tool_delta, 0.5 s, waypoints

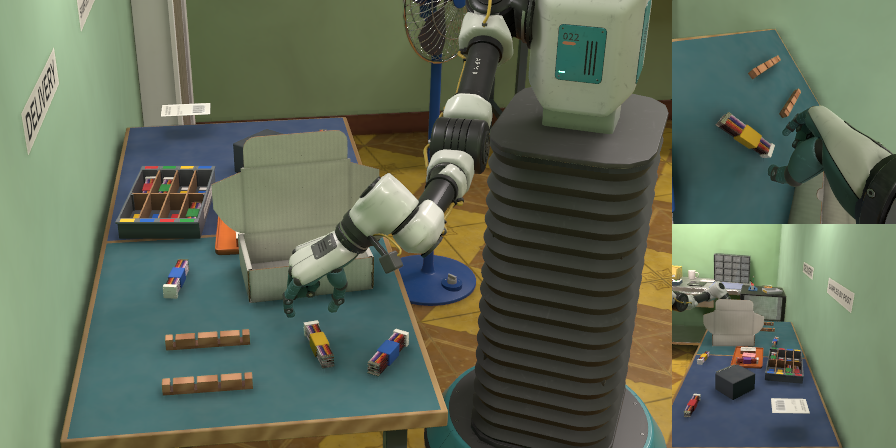R -45 828 1323, -10 97 24, -97 -3 -26, 35, tips 15 13 124, 15 81 125, 6 44 74, -10 40 66, -21 39 60. Base. Camera 881, 0 46 89, 100 1 0

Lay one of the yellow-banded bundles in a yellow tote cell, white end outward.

R506499524500500499489t500507500i500491500m500500499r500500500l500500500 B500500500
